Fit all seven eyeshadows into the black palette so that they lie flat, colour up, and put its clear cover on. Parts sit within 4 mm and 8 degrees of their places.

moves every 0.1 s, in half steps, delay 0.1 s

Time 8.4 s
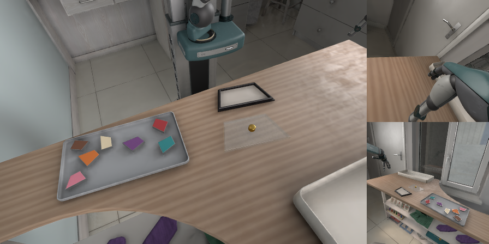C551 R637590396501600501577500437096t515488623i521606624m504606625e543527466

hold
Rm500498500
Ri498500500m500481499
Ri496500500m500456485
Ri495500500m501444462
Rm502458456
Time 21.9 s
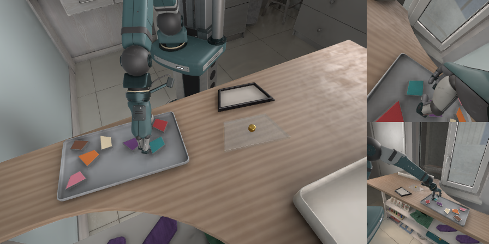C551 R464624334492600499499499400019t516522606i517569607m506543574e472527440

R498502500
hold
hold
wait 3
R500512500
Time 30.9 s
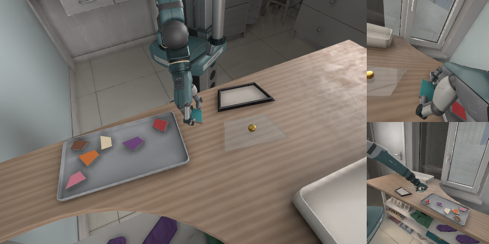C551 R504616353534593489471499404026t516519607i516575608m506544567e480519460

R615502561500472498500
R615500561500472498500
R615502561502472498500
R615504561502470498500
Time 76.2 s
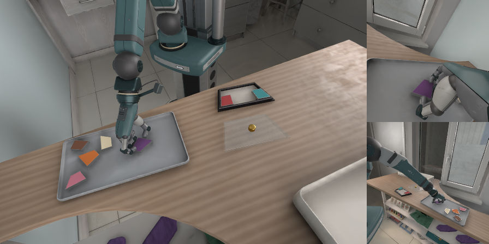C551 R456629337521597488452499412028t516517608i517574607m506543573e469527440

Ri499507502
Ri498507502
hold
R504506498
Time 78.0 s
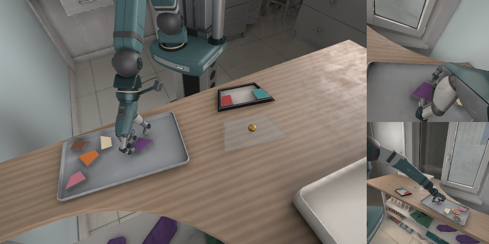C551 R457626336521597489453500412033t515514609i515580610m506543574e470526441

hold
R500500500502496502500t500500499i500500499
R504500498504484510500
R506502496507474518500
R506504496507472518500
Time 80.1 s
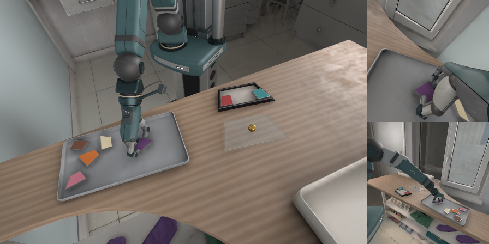C551 R457629336508600497472499404026t516519607i516575608m506544572e470528438

R498500502495522484500m500500497
R498500502493528480500m500500497
R498500500491526482500m500500497
R498500500495516488500
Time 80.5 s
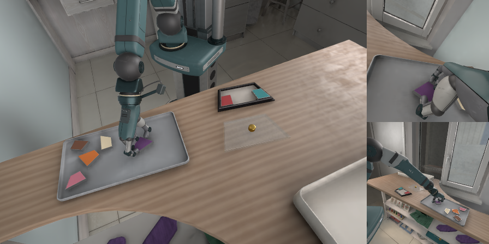C551 R458629336518598492458500409026t516519607i516575608m506544568e470527439

hold
hold
R500500500500500500500
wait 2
R510482506500498500500
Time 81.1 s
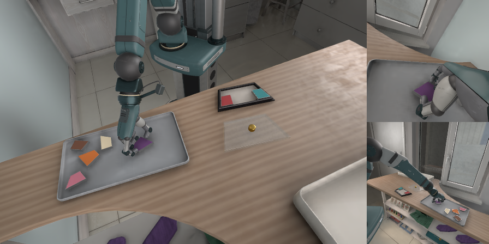C551 R457629335521597489454500411026t516519607i516575608m506544567e469527439

R525466513500496500500
R549454526500490500500
R570452537500486500500
R588458546500482500500
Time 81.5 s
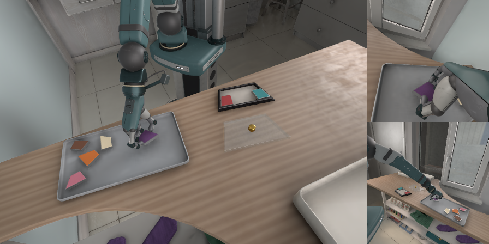C551 R464622339521597490458500409026t516519607i516575608m506544567e472525444

R600466553500480500500
R606482555500478500500
R610492555500478498500
R612498555502476498500
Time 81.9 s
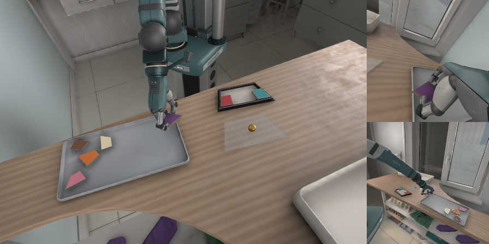C551 R484616350522597492471499404026t516519607i516575608m506544567e476520457

R612500555502474500500
R612502557500472500500
R614502557500472498500
R614500555502472498500
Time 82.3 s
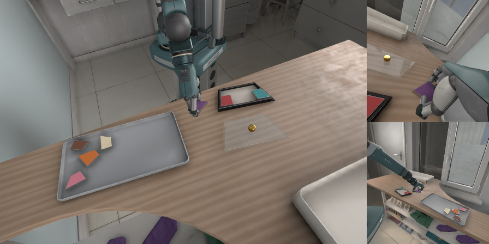C551 R505616362523597496489499401026t516519607i516575608m506544567e479518465

R612504555502472498500
R604514553500474498500
R594526548500476498500
R578532540502480498500
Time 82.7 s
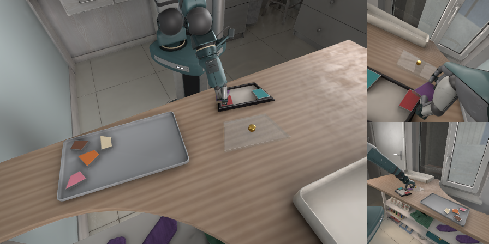C551 R525618373523597501508499400026t516519607i516575608m506544567e480518468

R565534531502484500500
R549528524500488498500
R535522518500492498500
R520510511
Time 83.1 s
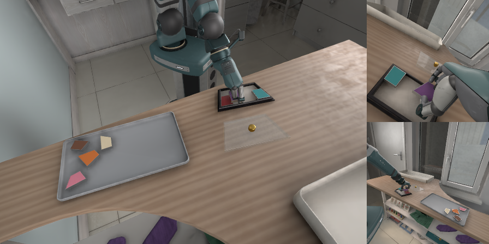C551 R536624378523597504518499402026t516519607i516575608m506544567e483519465

R508504504500498500500
hold
hold
hold
hold
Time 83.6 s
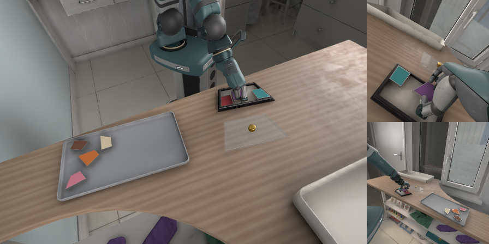C551 R538625379523597504520499402026t516519607i516575608m506544567e484519464

hold
R502500502
R502502502
R502506502
R500510500
R500514500
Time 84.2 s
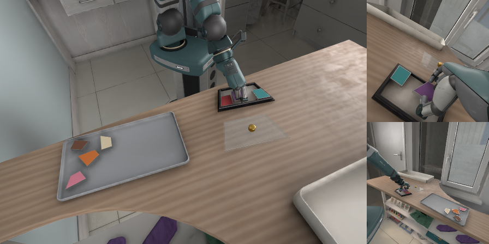C551 R538626380523597504520500402026t516519607i516575608m506544567e485519464

R500514500
R498510500
R498506498
hold
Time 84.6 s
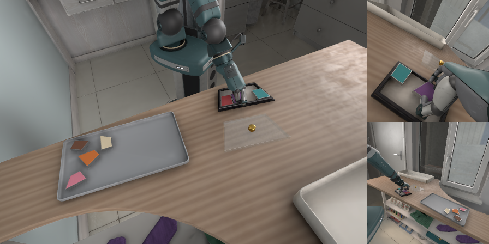C551 R538629379523597504520500402026t516519607i516575608m506544567e485519462

hold
hold
hold
hold
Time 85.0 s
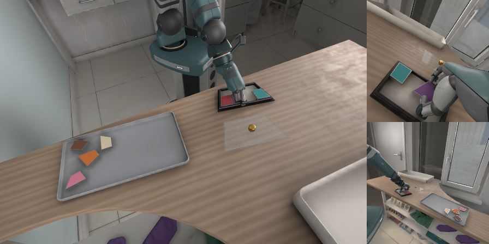C551 R538629379523597504520499402026t516519607i516575608m506544567e486519462

hold
Rt500501500i501498500
Rt501500500i500499500
Rt499498501i500502500
Rt499496502i499504500
Rt499497501m500500501
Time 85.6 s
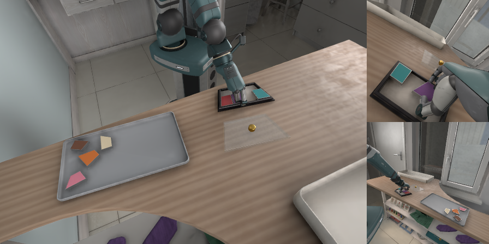C551 R538629379523597504520499402026t517518607i516575608m506544567e486519462

Rm500500504
Rm500500505
Rm500500505
hold
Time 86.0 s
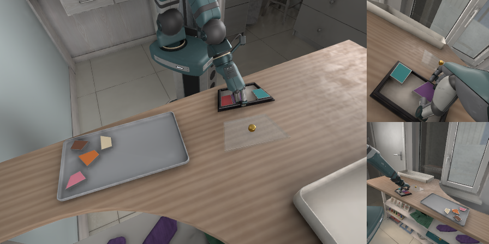C551 R538629379523597504520499402031t516515608i516578608m506543571e486519462

Rm500500502
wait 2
R486488491500504500500t500501500i500498500
R471474483500508500500t500504500i500496499m500500498
R445466469500516500500t500501500i500499500m500500501
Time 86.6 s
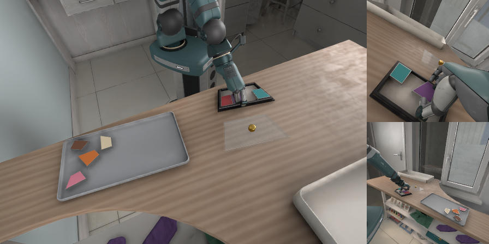C551 R537628379523597504519500402031t516515608i516578608m506543574e485519462

R426468459500522498500t500500499i500501500m500500501
R410470448500528498500
R401470441500528498500t500499499
R395476441500530500500
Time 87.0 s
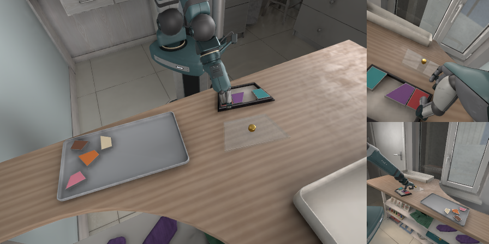C551 R527622372524597501507500400029t516517607i516577608m506543574e482519465

R393484439500530500500
R391494439498530498500
R391498439498528500500
R391500439498526500500
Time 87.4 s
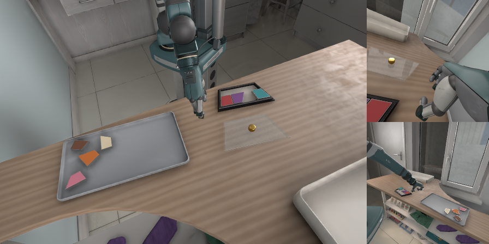C551 R504618358526597496484500401030t516516607i516578608m506543574e479519462

R391500439500526500500
R389502439498526498500
R389502441498526498500
R389500441498524498500
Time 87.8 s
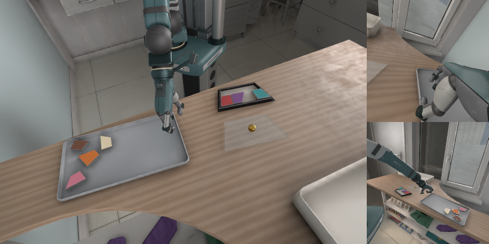C551 R483618346525596491466500406030t516516607i516578608m506543574e477521454

R391500441498522500500
R391502441498522500500
R391502439498520498500
R391502439498520498500
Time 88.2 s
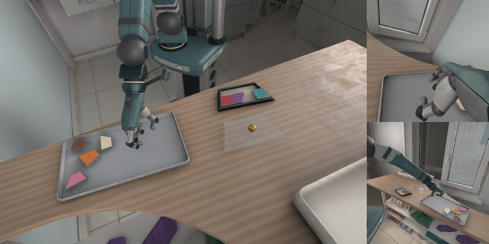C551 R462618333525596486451500413030t516516607i516578608m506543574e471525444

R393502441498518500500
R392506443498518500500
R394510443498518500500
R402518445498516500500
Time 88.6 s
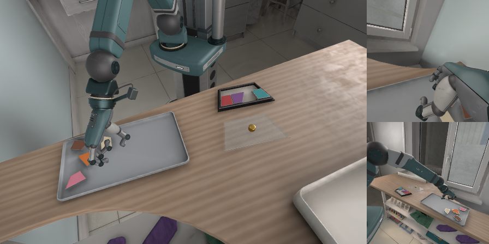C551 R441618321524595482440500420030t516516607i516578608m506543574e464532432

R414522452498512500500
R428524461496510500500
R439522467498510500500
R453516476498506500500
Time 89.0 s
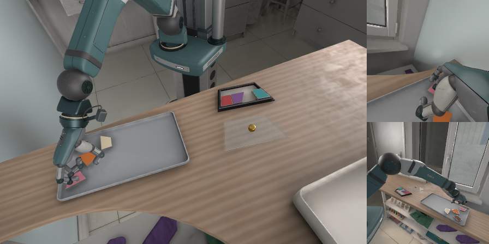C551 R424622310523595479433500426030t516516607i516578608m506543574e456541423

R465512482498504500500
R482506491
hold
R498500500
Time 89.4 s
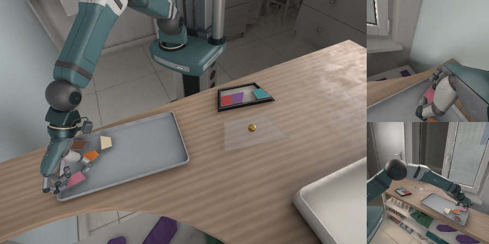C551 R417625306522595478430500428030t516516607i516578608m506543574e453547419

hold
R500502502500500500500
R500512502
R500520502
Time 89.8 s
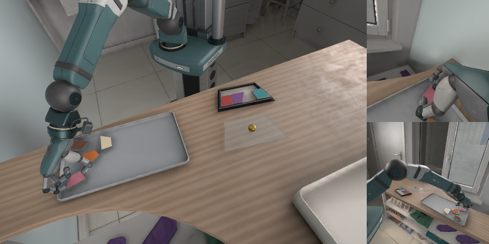C551 R416625306522595478430499428030t516516607i516578608m506543574e453547419

R498524500
R500518500498502498500
R498510502492510494500
R496504502487518487500
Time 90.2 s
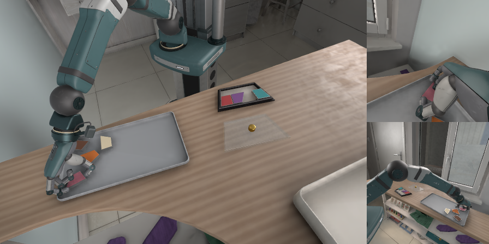C551 R416629306523594476429500429030t516516607i516578608m506543574e452548418

R494500500481526483500
R494502500477528481500
R494502502475526483500
R494502504475524485500
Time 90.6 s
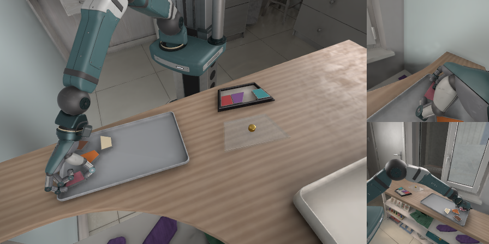C551 R415629306528587459418500443030t516516607i516578608m506543574e452546419

R496502502479518487500
R498500502486512491500
R498498500496504498500
R500494500504496502500
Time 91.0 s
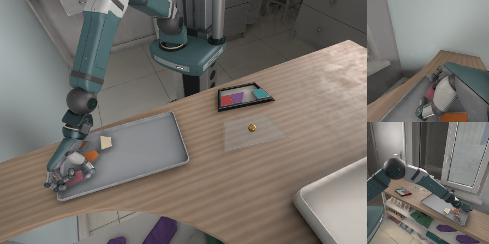C551 R415629306529578445412500453030t516516607i516578608m506543574e453545420

R500486500508494504500
R502478500506496504500
R500484500504498502500
R500494500
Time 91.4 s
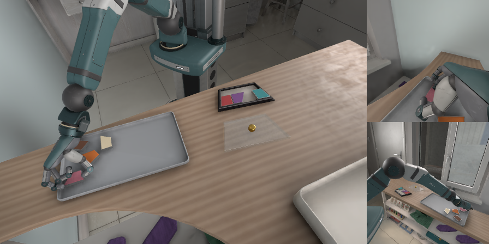C551 R415626306529581449413499450030t516516607i516578608m506543574e453544421

hold
R500500500500500500500
R500500500500498502500t500503500i500497500
R500500500505488512500t500502500i500498500m500500499
R500498502511476525500t500504499i500496499m500500497
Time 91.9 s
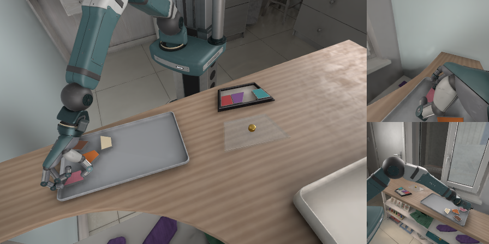C551 R415626306529582450414499450029t516517607i516577608m506543574e453544421

R498498504514466537500t500501500i500499500m500501500
R498500504518462541500t500502499i500497499m500500499
R498500504518458543500t501500500i500500501m500500502
R500498504518458545500
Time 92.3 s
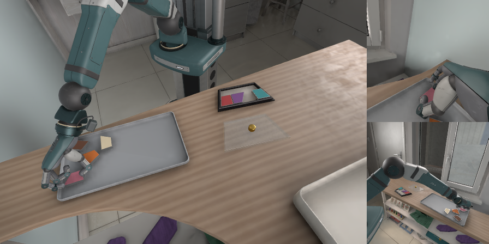C551 R414626307518591463428487432025t516520606i516574607m506544573e453544421

R500498504518458545500i500501500
R500498504518458543500
R500500504520458543500
R502500504518458543500
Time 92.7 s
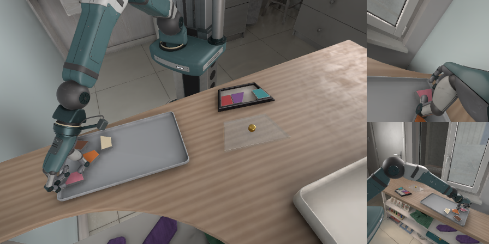C551 R413626308496597478457478412025t517520606i516574607m506544574e453544421

R502500504518458545500
R500500504518458545500
R500500506518458543500
R500500506518458543500
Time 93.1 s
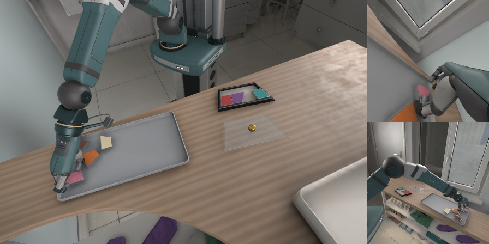C551 R412626309471595485493483402025t517520606i516574607m506544574e454544421

R502500506516458543500
R500502504514464539500
R500512504509476524500
R500522502506490510500
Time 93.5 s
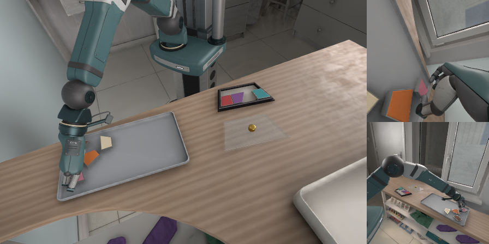C551 R411626310451586484521495402025t517520606i516574607m506544574e455543421

R500520500
R500508500500500500500
hold
hold
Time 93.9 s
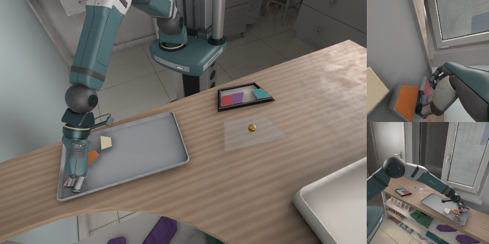C551 R411629310446582483529500404025t517520606i516574607m506544574e455544420

Rt500504500i500495500
hold
hold
Rt500503500i500496500
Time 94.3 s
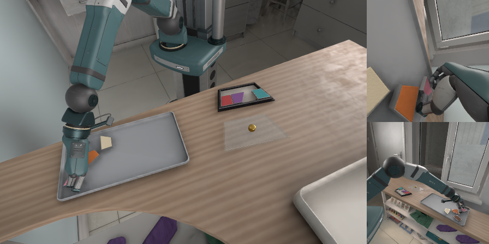C551 R411629310446582483529500404020t517523606i517570607m506544574e455544420

hold
Rt500498500i500499500
R498500500500502498500t500499499i500499499m500500498
R496500498503512486500m500500497
R496500496505522474500t500502500i500498500m500500497
R496500496506532464500m500500497
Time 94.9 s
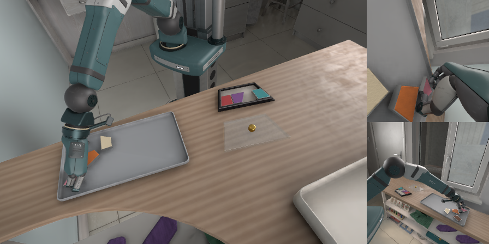C551 R411629310448584485526499403019t517522606i517568607m506544573e455545420

R496498496506538460500m500500497
R494500496502542460500t500502499i500498499
R494500496500544462500m500500498
R496500498496546464500i501497499
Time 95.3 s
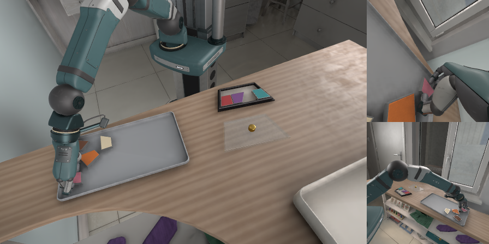C551 R411629310470596499500499400018t517524607i517568608m506544569e453548417

R496500498494546466500
R496500498491546468500
R496502498487546467500
R496502498485546469500
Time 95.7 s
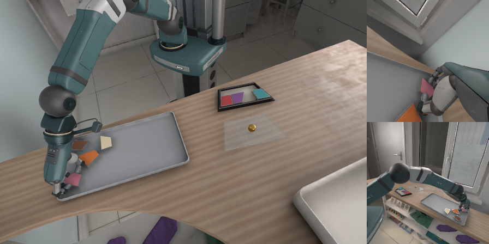C551 R411630309496600501468499405018t517524606i518569608m506544568e451551416

R496502500483546469500
R496502500479546471500
R496502500477544473500
R496502500479536477500
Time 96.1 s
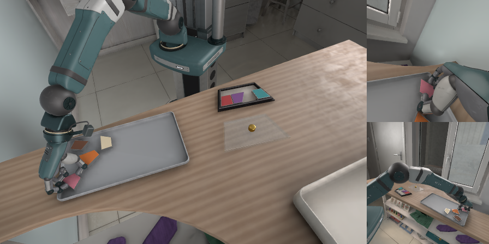C551 R411630309516598487438499421018t517524606i518569608m506544568e450549417

R498502500485526483500
R498502500490514492500
hold
hold
